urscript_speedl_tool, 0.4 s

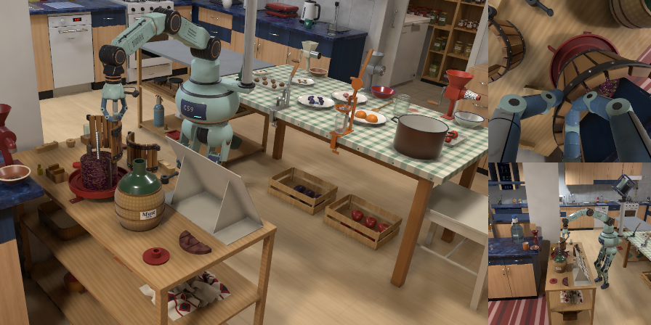R -448 723 1756, 2 100 -7, -64 -4 -77, 6, tips 0 -16 145, 5 7 141, -5 7 141. Base. Camera 1021, 4 44 90, 100 -8 0

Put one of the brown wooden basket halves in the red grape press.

speedl(in_tool([-0.006, -0.004, 0.118, 0.00, 0.00, 0.00]), a=5)
rq_move(227)
set_thumb([0.000, 0.000, 0.000])
set_index([0.000, 0.000, 0.000])
set_middle([0.000, 0.000, 0.000])
set_base([0.000, 0.000, 0.000])
